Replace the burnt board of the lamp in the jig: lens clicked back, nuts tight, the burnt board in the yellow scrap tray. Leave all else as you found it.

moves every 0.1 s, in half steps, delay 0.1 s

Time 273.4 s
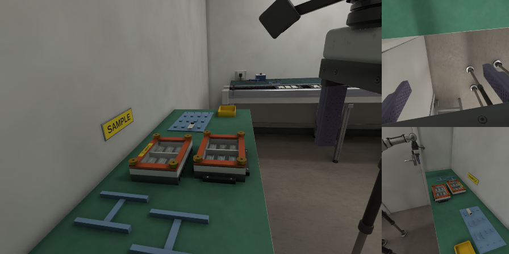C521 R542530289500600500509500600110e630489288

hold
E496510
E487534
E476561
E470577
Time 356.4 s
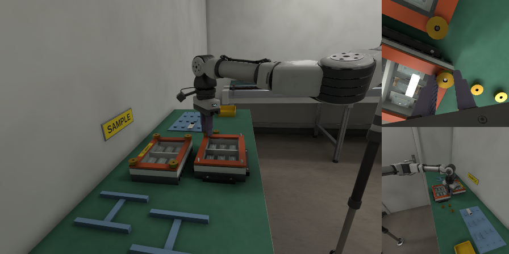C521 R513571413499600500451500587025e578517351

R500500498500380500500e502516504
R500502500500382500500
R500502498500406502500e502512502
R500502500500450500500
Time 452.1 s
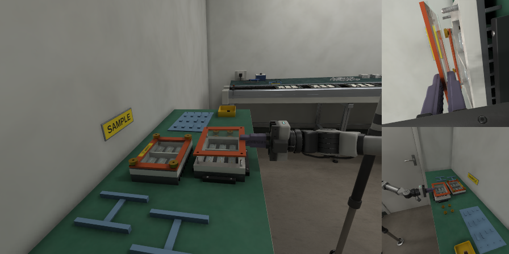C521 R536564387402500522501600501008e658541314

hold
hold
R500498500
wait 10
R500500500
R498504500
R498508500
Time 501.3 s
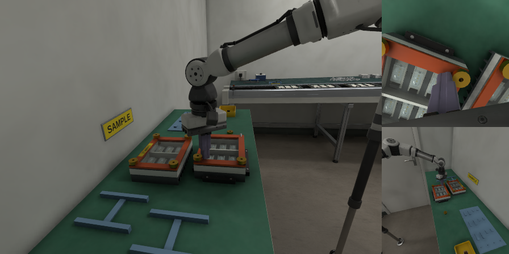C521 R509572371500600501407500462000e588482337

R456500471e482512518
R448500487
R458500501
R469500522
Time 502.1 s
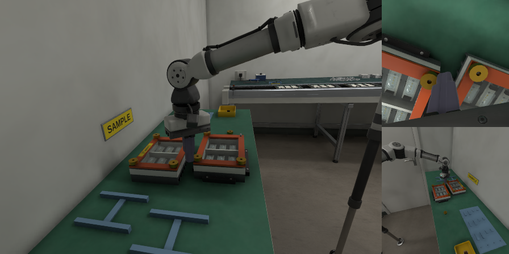C521 R498572370500600499408500462000e581487345

R542500525e516474484
R546500514
R538500501
R530500484
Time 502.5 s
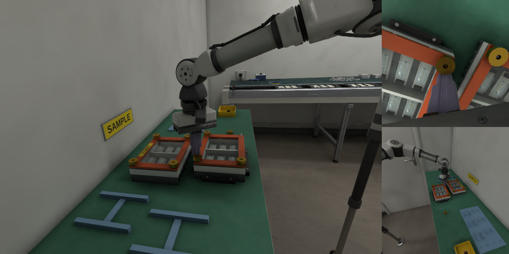C521 R504572376499600500407499462000e583483343

R525500460
R516500450
R502500455
R482500466
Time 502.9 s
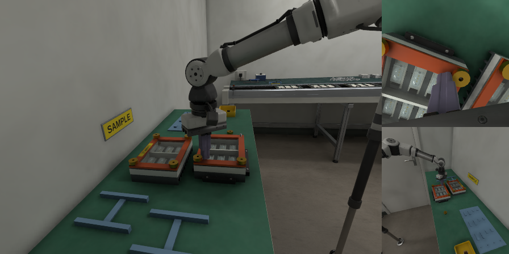C521 R509572370500600501407500462000e588482337

R456500471
R448500487e475518527
R458500501e476510529
R469498522
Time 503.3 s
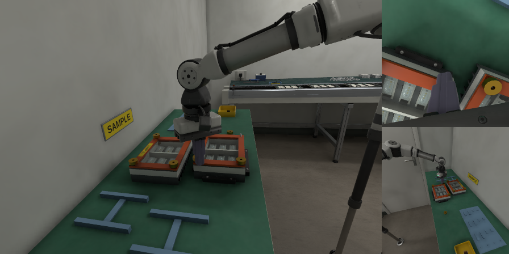C521 R503572364501600500408501462000e586485339

R473498544
R483498555
R498498545
R509498535
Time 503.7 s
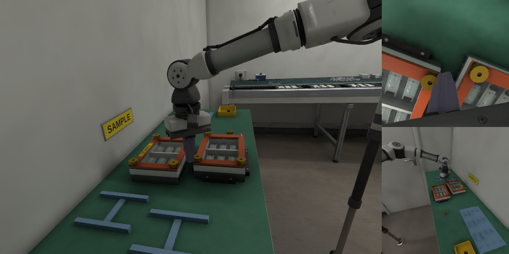C521 R498572370500600499408500462000e581486345

R514498530
R511498521502500500533
R505500509
hold
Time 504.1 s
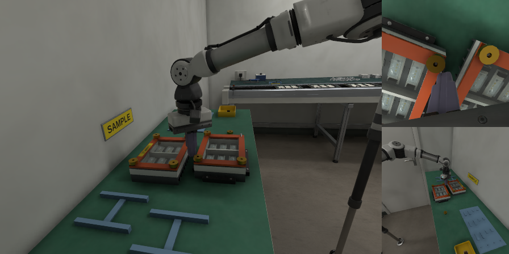C521 R500572376500600500408500462000e581486345

hold
hold
hold
hold
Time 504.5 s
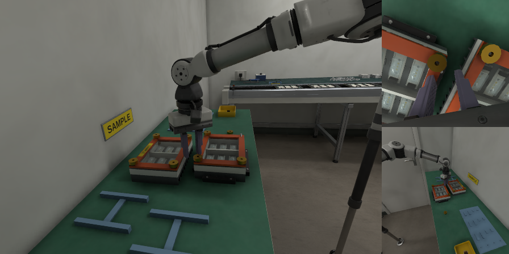C521 R500572376500600501408500462033e581486345

hold
R507500489
R520500465e519488475
R523500459
R515500474
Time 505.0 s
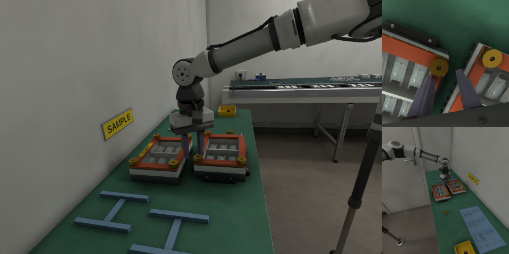C521 R502572373500600501408500462033e583485343

hold
hold
hold
R502500500500500500467
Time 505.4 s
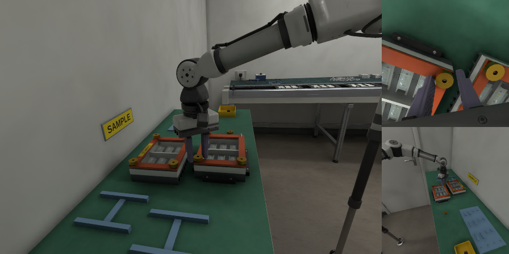C521 R503572370500600501408500462033e584484340

hold
hold
hold
R500500500498506500500
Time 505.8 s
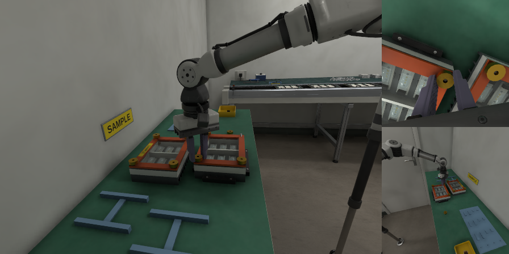C521 R504572370500600501408500462024e585484340

R500500500498546500500
R500500500498588500500e501508496
R500500500500610500500
R500500500500616500500e503512494
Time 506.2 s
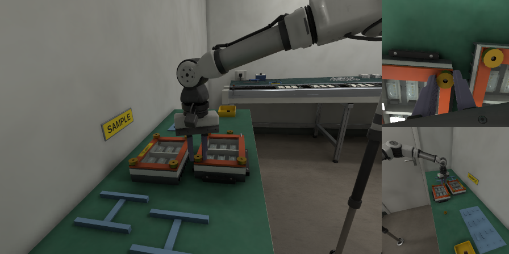C521 R504572370500600500400500502024e585485340

R500500500498616500500
R500500500498616500500e505512493
R500500500500616500500
R500500500500616500500e501510496
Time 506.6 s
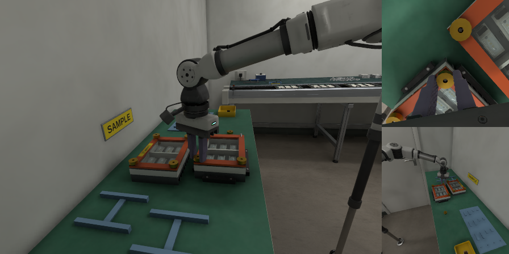C521 R504572370500600500434500575024e585488339

R500500500500616500500
R500500500498616500500e502506498
R500500500498618500500
R502500500498618500500e500506498
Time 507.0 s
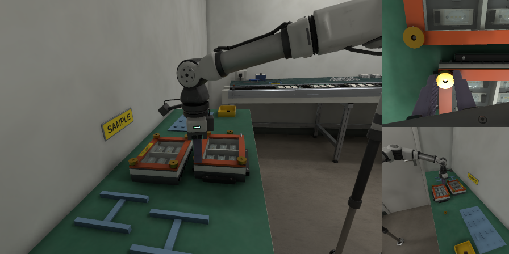C521 R504572370500600500510500599024e585490338

R502500500500618500500
R500500500500618500500e500510498
R500500500498620500500
R500500502498620500500e498508500
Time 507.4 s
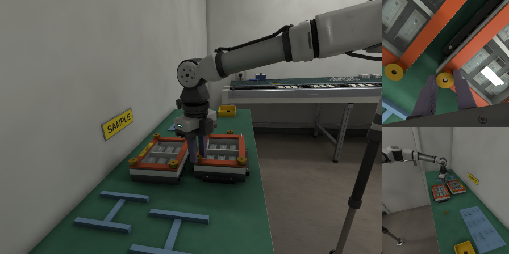C521 R504572370500600501580500560025e586493337

R500500500498620500500
R500500502500620500500e498506500
R502502500500618500500
R502502500500612500500e502504498
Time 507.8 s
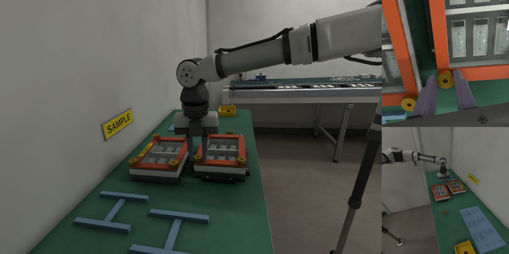C521 R504572370500600500598500482025e586494337

R502502500500574500500
R502500500498530500500
hold
hold
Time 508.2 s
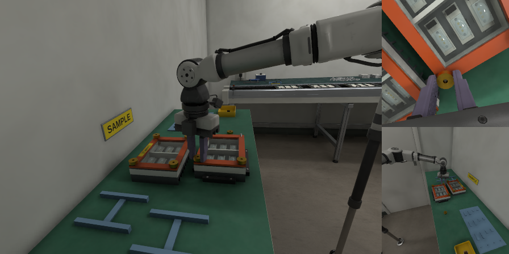C521 R504572370499600500582501443024e586495336

R502500500500504500511
hold
hold
hold
R500496500500500500500
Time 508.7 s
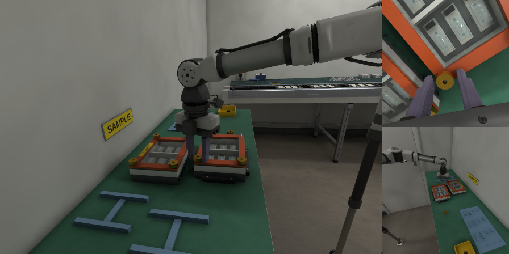C521 R504572370500600500582501442035e586495336

R503468510500490500500
R511440525500480500500
R530446561500470500500e502462502
R547472597502466498500e495466511
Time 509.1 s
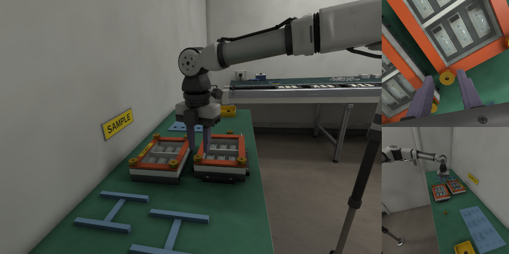C521 R505564373499600500587501450035e587492336

R557494618500466498500e490474517
R558502620500468500500e485484522
R560504619500468500500e481492527
R558504620502468500500e476490535
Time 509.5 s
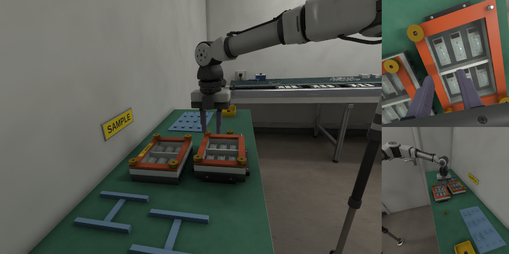C521 R517562397499600500596501472035e585486339

R558506620502468500500e471492544
R558506620502468500500e470490550
R558504620500468498500e466494561
R558508618500466498500e466496565
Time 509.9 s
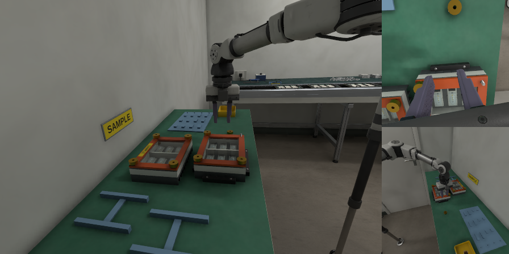C521 R527563419499600500600501492035e580484347

R550534604502464500500
R539562582502464500500
R524576547500468500500
R509572519500476500500e487532524
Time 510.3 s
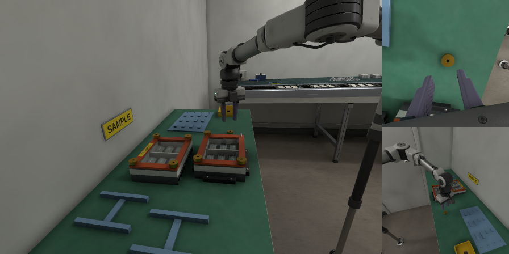C521 R539572442500600500598500519035e573487360

R500546502e495518509
Re500510498
hold
R500498500
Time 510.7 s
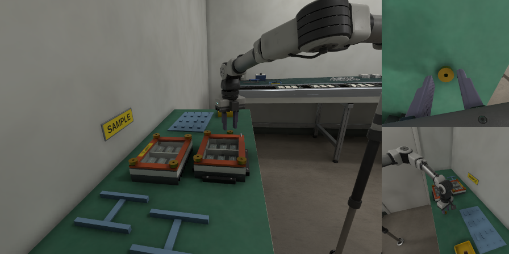C521 R539579443500600500596500527035e571492363

R500502500
R500514500500498500500
R502526500
R502530500
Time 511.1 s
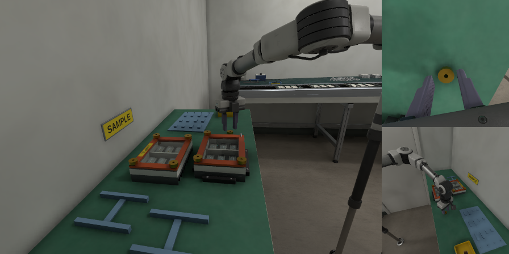C521 R539581443500600500596500528035e571492363

R500524500
R498516500
R500508500
hold
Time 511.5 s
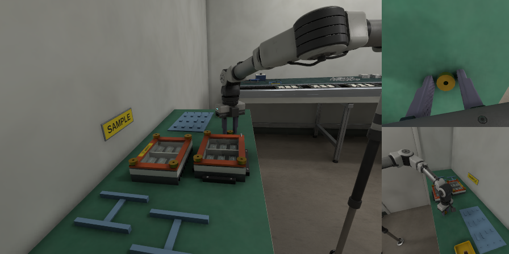C521 R539585443500600500596500528035e571496364

R500502500500500500465
hold
hold
hold
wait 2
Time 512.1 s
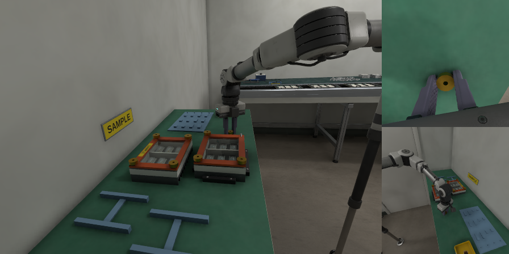C521 R539585443500600500596500528024e571496364

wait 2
R500468500500462500500e502472500
R500434500500424500500e505450495
R502408498500402502500
R503408490500394500500
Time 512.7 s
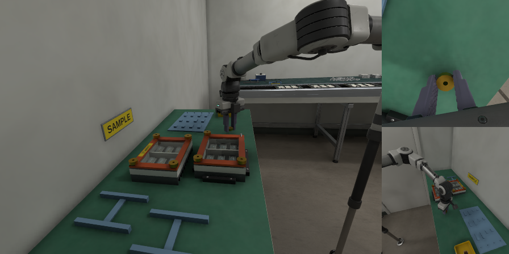C521 R539579443500600500586500551024e571491363

R502424471500390500500e520452469
R502446449500388500500e525452462
R503468427502388500500e535458445
R504484409502388500500e544468432
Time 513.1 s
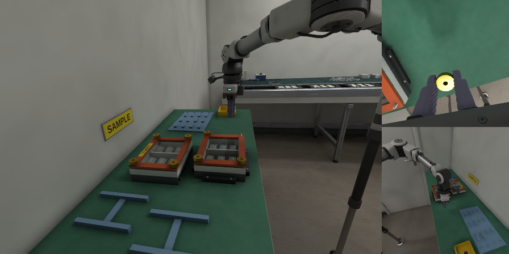C521 R540563437499600500525500597024e575480357

R505494399502390500500e549472429
R505496399500390500500e550470437
R503498401500390498500e549470445
R504506409500390500500e547502440
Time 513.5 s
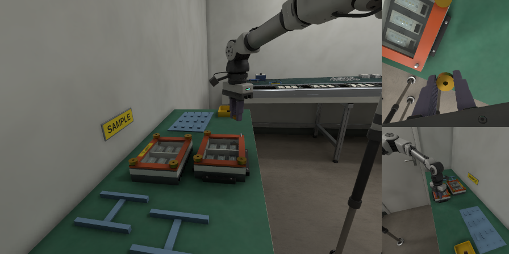C521 R541561417499600500449499586024e585474344

R503526433500398500500e530526452
R501542460500412500500e513526474
R500534482500446500500
R499518494
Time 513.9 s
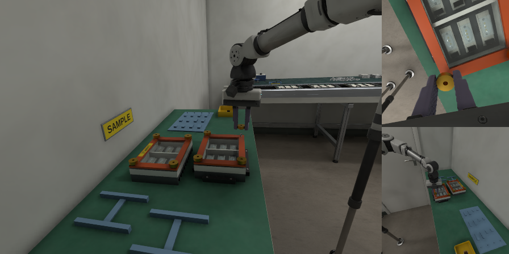C521 R541566403500600500405500530024e592476334

R500506500500496500500
hold
hold
hold
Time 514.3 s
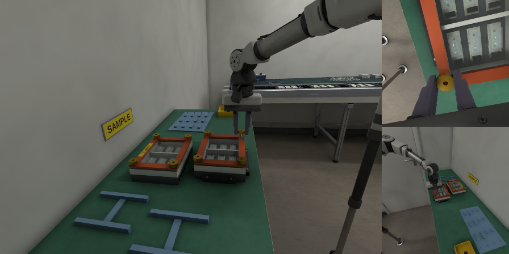C521 R541568402500600500402500521024e591477334

R504502518500502500500
R508504531
R508506527
R503508510
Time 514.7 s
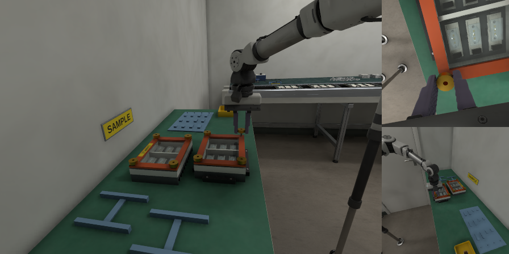C521 R542569406500600500402500522024e590477336

R500514500
R500516500
R500510500
R500504500
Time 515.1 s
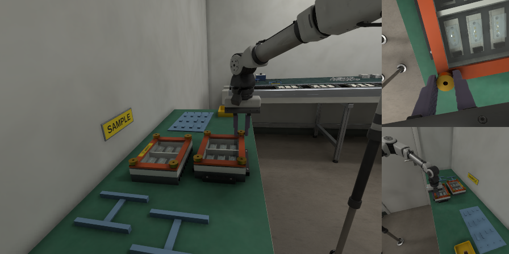C521 R542571407500600500402500522024e589479336

hold
hold
R500502500500500500510
R500502500500502500509
hold
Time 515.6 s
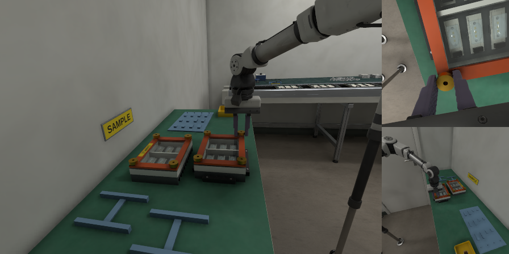C521 R542571407500600500402500522024e589479337

R500502500500500500500
hold
hold
R496498486
R491496463e518494482
